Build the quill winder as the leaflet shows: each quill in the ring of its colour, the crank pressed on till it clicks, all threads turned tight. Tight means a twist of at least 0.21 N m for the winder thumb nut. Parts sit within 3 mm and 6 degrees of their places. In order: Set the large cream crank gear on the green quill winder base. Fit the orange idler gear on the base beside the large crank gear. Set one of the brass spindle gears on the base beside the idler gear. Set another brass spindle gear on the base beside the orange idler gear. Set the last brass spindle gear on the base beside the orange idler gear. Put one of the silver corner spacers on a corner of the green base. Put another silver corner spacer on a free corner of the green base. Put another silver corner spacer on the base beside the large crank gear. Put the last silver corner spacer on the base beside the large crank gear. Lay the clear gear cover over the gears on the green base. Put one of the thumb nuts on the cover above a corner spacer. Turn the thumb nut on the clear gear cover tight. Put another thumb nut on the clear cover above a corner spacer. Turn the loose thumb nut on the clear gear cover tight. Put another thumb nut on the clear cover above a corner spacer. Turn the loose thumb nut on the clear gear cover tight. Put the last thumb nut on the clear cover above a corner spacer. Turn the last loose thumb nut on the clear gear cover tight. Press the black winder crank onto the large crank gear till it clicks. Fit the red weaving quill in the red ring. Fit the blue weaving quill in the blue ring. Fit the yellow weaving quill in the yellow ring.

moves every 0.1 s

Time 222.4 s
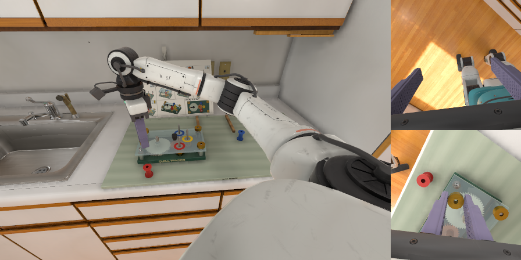C535 R456590359500600500453500588029e528543349 L422555230500600500563500577128e404499158 E449535

hold
R500500500
hold
hold
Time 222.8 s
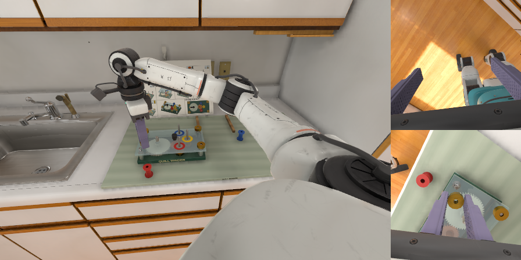C535 R456591359499600500453500588029e529543349 L422555230500600500563500577128e404499158 E449535

R492500495
R485501491
R489502494500500499500
R496503498
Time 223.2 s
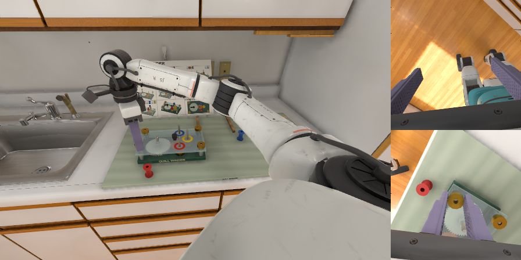C535 R452591356500600500453500588029e525543348 L422555230500600500563500577128e404499158 E449535

R500505500
R501507500
R500508500
R500507500
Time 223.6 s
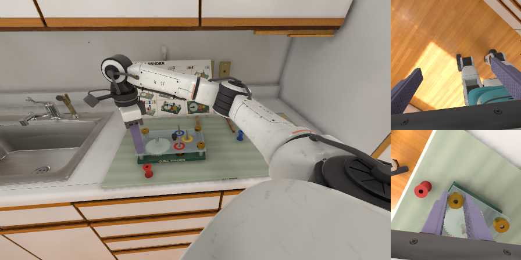C535 R452594356500600500453500588029e525544348 L422555230500600500563500577128e404499158 E449535

R500504500
hold
hold
R500502500500520500500
R500502500500541500500
